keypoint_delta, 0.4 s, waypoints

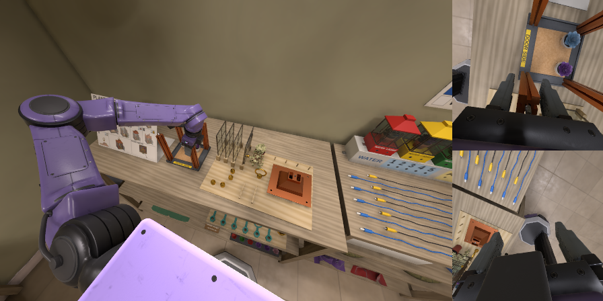R 612 293 82, 0 100 0, 32 0 -95, 94. L -165 536 458, -25 97 9, 32 0 95, 45. Base. Head 26 50. Camera 694, 0 77 64, 100 0 0

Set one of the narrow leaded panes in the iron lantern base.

R501500501496500499499500500 L500480500500500500500500500 B500500501
